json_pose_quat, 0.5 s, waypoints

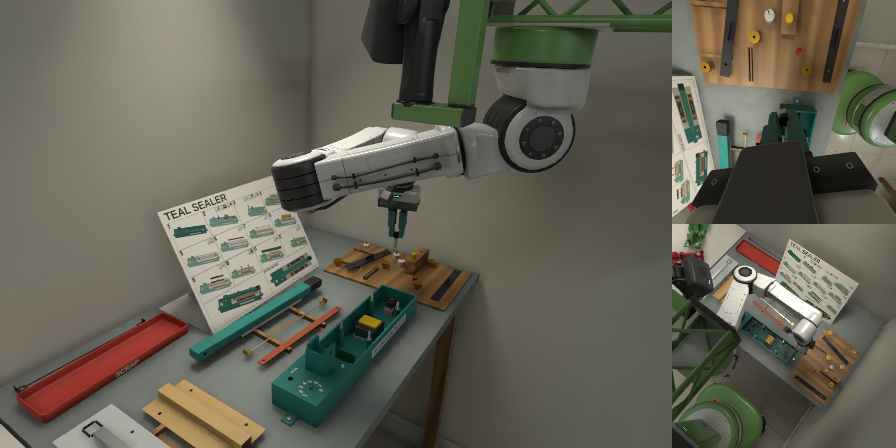R 618 -192 191, 4 -12 -99, -97 -26 0, 14. Base. Camera 208 762 617, 49 -79 -37, -84 -54 3
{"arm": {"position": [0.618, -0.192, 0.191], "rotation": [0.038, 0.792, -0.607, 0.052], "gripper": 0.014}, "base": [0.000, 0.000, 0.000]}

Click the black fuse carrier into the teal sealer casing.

{"arm": {"position": [0.615, 0.005, 0.190], "rotation": [0.038, 0.792, -0.607, 0.051], "gripper": 0.000}}
